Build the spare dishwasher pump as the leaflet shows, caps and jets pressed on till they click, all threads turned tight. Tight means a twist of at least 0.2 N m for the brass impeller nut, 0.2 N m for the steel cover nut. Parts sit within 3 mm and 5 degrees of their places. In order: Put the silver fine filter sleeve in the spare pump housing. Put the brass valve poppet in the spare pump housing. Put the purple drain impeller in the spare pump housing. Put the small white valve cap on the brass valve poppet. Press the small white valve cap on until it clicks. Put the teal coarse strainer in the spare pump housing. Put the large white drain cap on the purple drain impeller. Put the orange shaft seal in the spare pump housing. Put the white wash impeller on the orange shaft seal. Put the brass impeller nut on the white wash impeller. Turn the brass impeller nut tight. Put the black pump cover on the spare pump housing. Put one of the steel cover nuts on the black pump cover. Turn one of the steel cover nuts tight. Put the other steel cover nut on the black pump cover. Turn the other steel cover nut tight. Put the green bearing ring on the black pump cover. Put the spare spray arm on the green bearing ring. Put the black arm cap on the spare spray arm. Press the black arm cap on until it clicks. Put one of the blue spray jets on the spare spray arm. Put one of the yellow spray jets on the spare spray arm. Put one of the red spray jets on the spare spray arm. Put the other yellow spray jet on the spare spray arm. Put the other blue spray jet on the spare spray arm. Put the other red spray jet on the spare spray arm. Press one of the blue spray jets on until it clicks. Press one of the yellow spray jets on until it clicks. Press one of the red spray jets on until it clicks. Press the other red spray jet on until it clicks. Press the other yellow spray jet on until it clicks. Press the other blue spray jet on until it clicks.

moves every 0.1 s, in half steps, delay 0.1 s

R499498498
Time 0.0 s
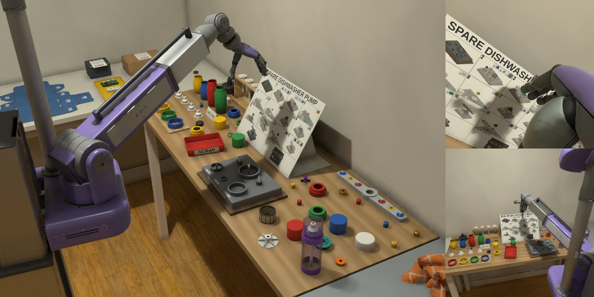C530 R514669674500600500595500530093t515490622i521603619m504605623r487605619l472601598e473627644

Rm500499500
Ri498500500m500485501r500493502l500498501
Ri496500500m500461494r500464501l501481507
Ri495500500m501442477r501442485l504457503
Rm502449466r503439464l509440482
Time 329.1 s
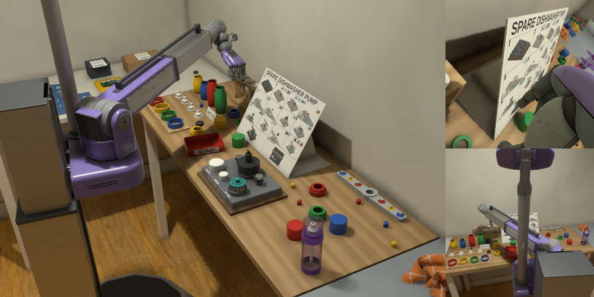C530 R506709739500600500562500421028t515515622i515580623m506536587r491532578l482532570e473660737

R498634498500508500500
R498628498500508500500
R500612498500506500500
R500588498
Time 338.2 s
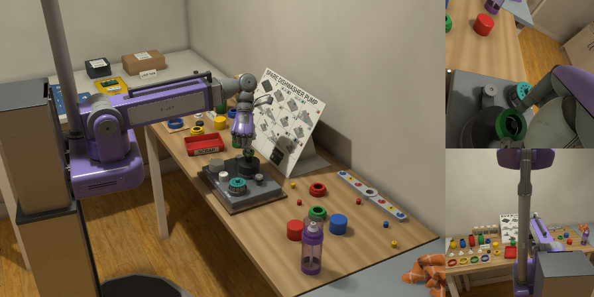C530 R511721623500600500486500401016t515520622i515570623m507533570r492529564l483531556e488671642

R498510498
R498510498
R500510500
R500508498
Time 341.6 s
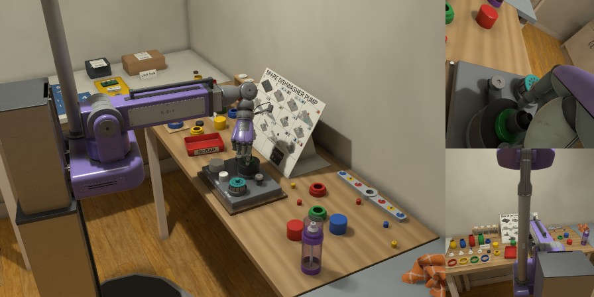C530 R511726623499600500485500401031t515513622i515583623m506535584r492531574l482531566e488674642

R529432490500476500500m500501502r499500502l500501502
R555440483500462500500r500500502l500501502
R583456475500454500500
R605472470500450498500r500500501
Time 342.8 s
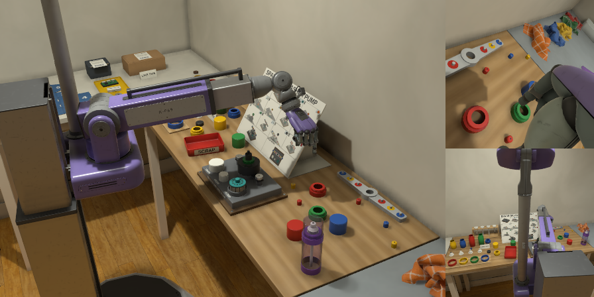C530 R565711608499600500569501428035t515510622i515585623m506536587r491532578l482532570e521663621

R614498466500448498500
R616500466501446496500
R614504468501448496500
R611518469501448496500
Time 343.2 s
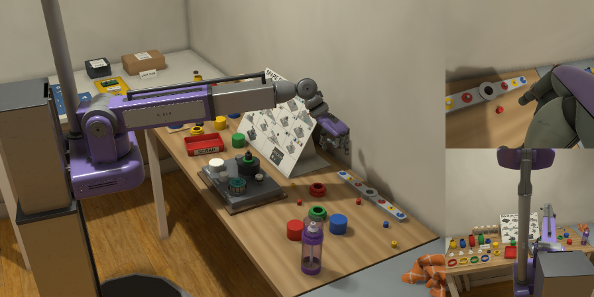C530 R588711601499600500590501457035t515510622i515585623m506536587r491532578l482532570e539663608

R603538470500448498500
R586564474500448498500
R562588481500448498500
R538598488503454497500
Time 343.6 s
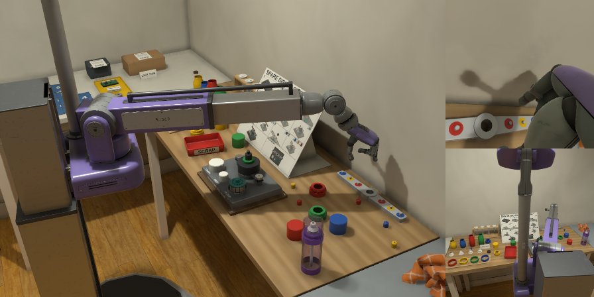C530 R608721596499600499600501492035t515510622i515585623m506536587r491532578l482532570e556673595

R515592495503464497500
R502576498500476498500
R496562499
R498540500
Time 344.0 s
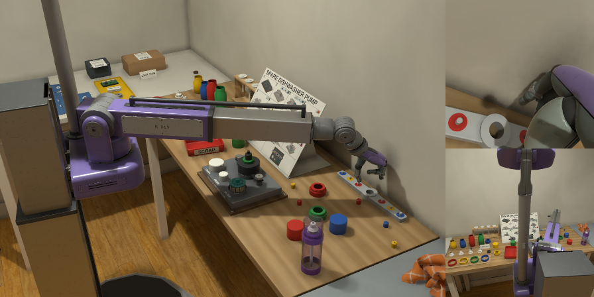C530 R611738595500600499599500515035t515510622i515585623m506536587r491532578l482532570e559687590

R498518500
hold
hold
hold
hold
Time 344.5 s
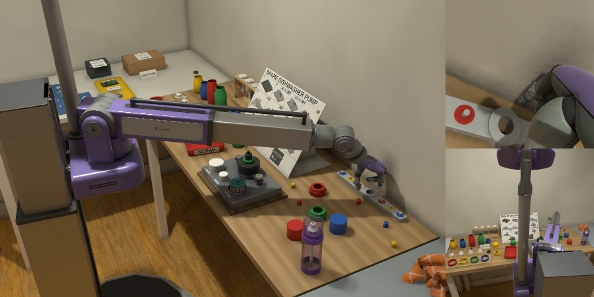C530 R611742595500600499599500515035t515510622i515585623m506536587r491532578l482532570e559690590

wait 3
R502512500
R506528501t500501500i500498500
R504536501t500505500i500495500
R500530500i500495500
R498518500t500503500i500494500
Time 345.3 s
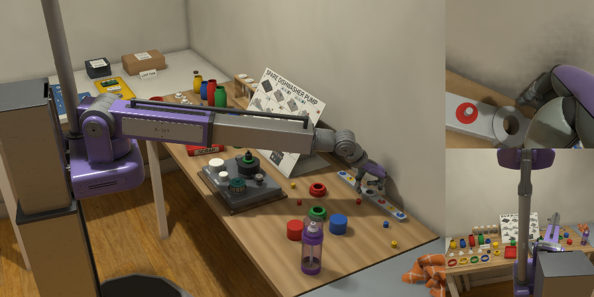C530 R612748595500600499599500515031t515513622i515582623m506536587r491532578l482532570e560695590

Rt500501500i500493500
Rt500501500
Rt500502500i499495500
Rt500499500i499500500
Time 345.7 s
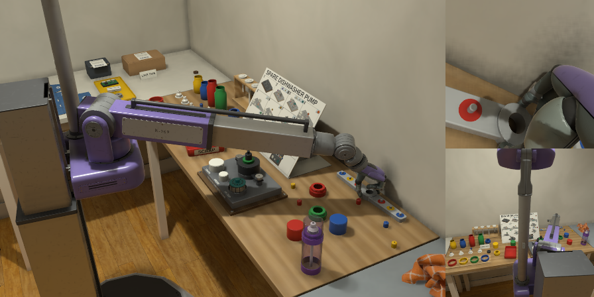C530 R612750595500600499599500515026t515514622i515576623m506536587r491532578l482532570e560696590

Rt500504499i500496500m500499499r500499498l501500500
Rt501509498i501491499m500498496r500499496l501499497
Rt501512498i501489499l502499496
Rt501512498i502487498m500498496r500499496
Rt501513498m500498496r500499496l502500496
Rm500498496r500499496l501499496
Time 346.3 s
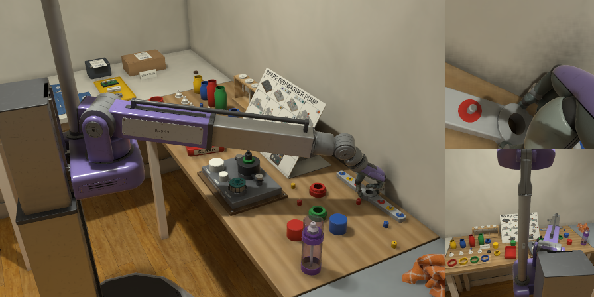C530 R612750595500600499599500515023t515515622i515574623m506534582r492530574l483531566e560696590

R496484499t501519496i501482497m500499496r500499496l501499496
R497462497t502524494i502477495m500499496r500499496l501499496
R494434489m500499496r500499496
R490410479500502500500t502524494i503476495m500499496r500499496l501500498
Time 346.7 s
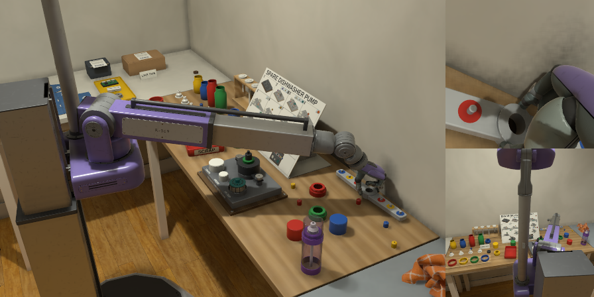C530 R612745595500600499599500515021t515516622i515574623m506532577r492529570l484530561e560690589

R473398474m500499496r500499496l500501498
R444404475
R416414479500502500500m500500497r500500496l500501499
R399428486
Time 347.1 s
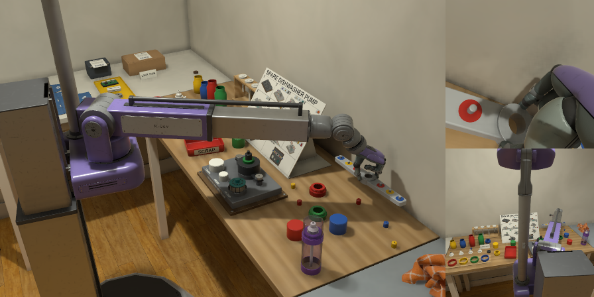C530 R605726590501600499599500514021t515516622i514574623m507531573r492528566l483531558e550674586

R390440490500502502500
R385448493500502502500m500501498r500501498l501500500
R382452494
R382454496500502502500
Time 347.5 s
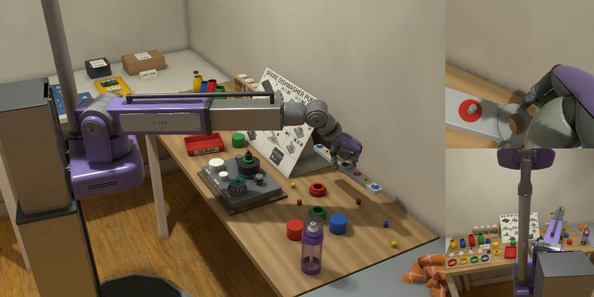C530 R582714588500600499599500512021t515516622i514574623m507532570r492529565l483531557e527665585

R388458498
R394462497500502502500
R411468497
R435476498
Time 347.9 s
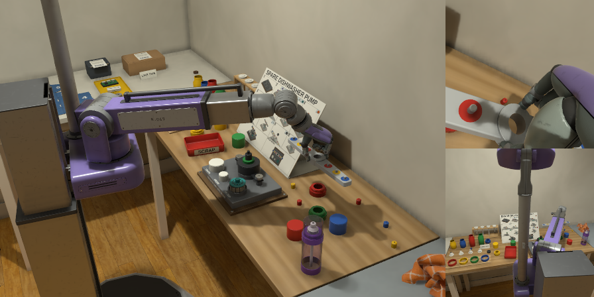C530 R560706587500600499599500511021t515516622i514574623m507532570r492529565l483531557e506659586

R461486500
R482494500
Rt501524494i504476495r499500498
hold
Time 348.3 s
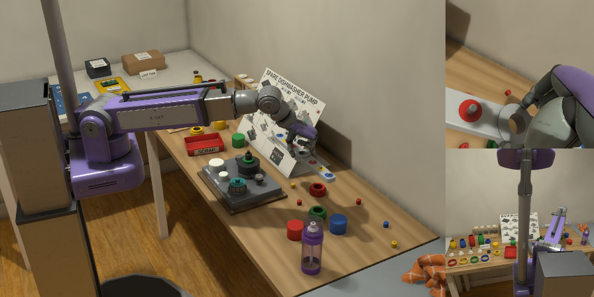C530 R553704587500600499599500511021t515516622i514574623m507532570r492529565l483531557e502657586

hold
hold
hold
B496506500
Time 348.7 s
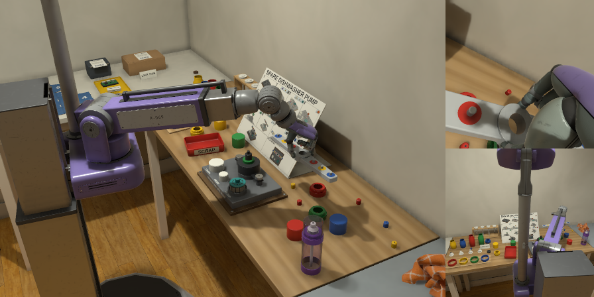C530 R553704587500600499599501511021t514517622i516574623m507532570r492529564l483531557e502657586

B490515500
B482527499
B476536499
B470544499
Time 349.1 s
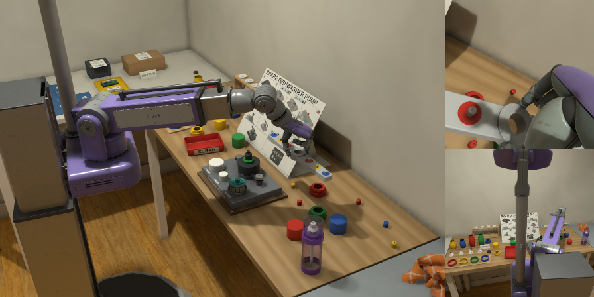C530 R547704593499600499599501511021t513517622i516574623m507532570r492529564l483531557e493657593

B467549499
B466551499
B467551499
Rt504523494 B469547499
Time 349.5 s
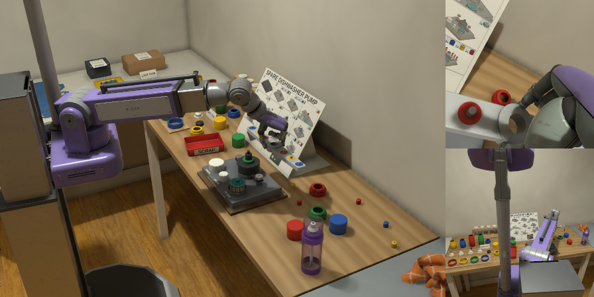C530 R527704608500600499599501511021t513517622i516574623m507532570r492529564l483531557e474657609

B472541499
B478532499
B484523499
B492512500
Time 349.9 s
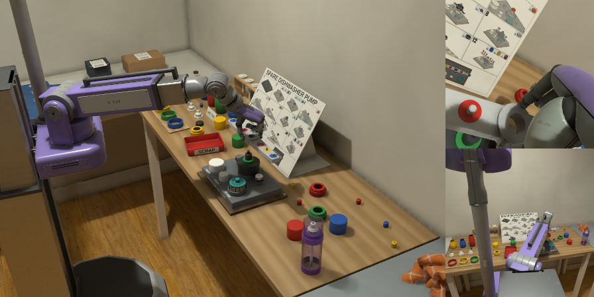C530 R512704620500600499599500510021t515517622i516574623m507532570r492529564l483531557e460657620

hold
hold
hold
hold
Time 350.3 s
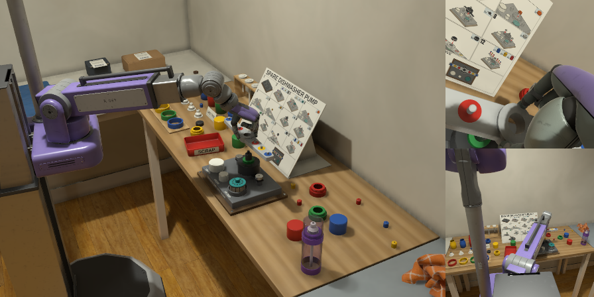C530 R511704621499600499599501510021t515517622i516574623m507532570r492529564l483531557e460657621

R499520506
R502542511
R502550509500498500500
R501544506
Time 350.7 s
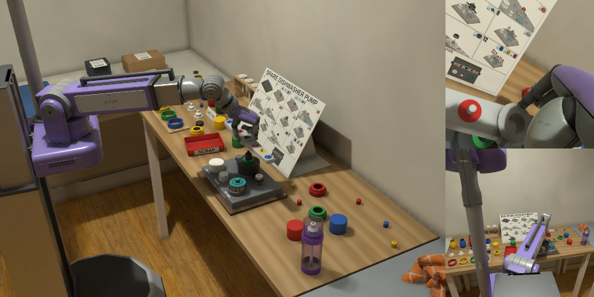C530 R512710623499600499599501510021t515517622i516574623m507532570r492529564l483531557e460663622

R500526502
hold
R498498500
hold
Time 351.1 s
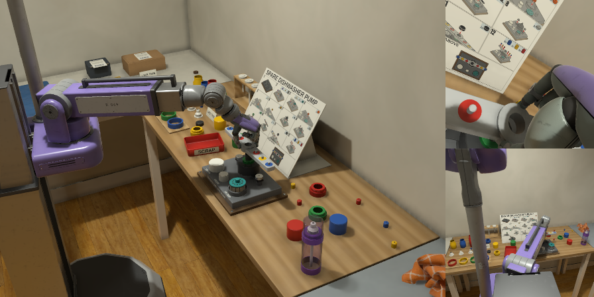C530 R512715623499600499599501511021t515517622i516574623m507532570r492529564l483531557e460666622

hold
R500500500
R500506500
R500510500500502500500
R498510498
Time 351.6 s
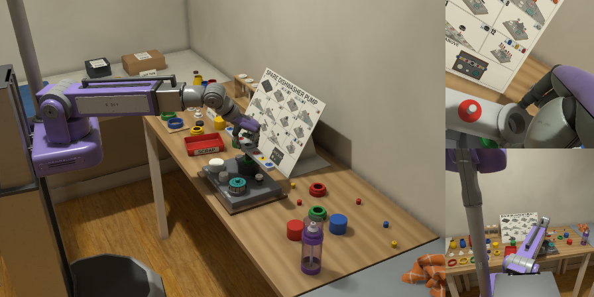C530 R512716623499600499599501511021t515517622i516574623m507532570r492529564l483531557e460667622

R498510498
R498510498
R500510500500502502500
R500510500
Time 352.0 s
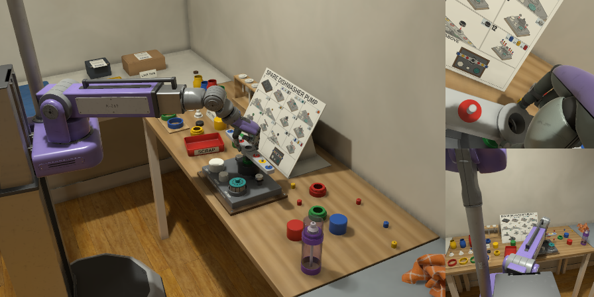C530 R512718623499600499599501510021t515517622i516574623m507532570r492529564l483531557e460669622

R500508500500500500500
R498508500
R498508500
R498510500
